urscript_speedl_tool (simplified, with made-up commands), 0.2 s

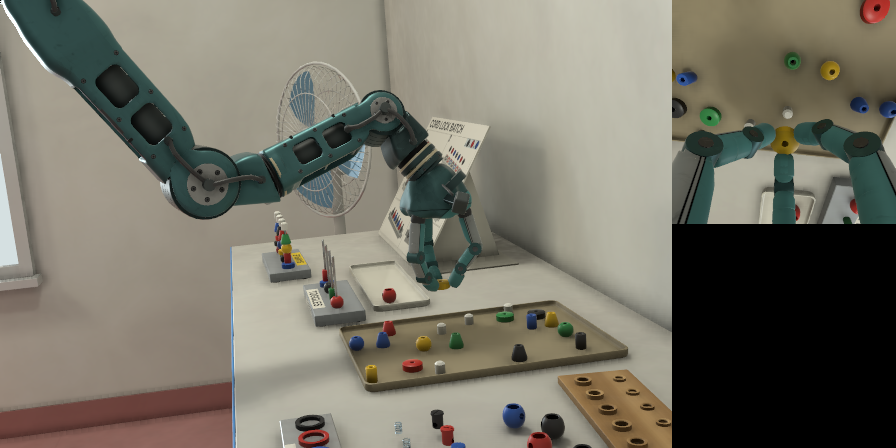R 123 297 1120, 1 100 0, -97 1 26, 21, tips 0 -18 152, 17 10 152, -17 10 152. Base. Camera 1163, -2 18 98, 100 9 0

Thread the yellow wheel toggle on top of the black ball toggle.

speedl(in_tool([-0.125, 0.161, -0.066, -0.04, 0.00, -0.34]), a=5)
rq_move(244)
set_thumb([0.000, 0.000, 0.000])
set_index([0.000, 0.000, 0.000])
set_middle([0.000, 0.000, 0.000])
set_base([0.000, 0.000, 0.00])
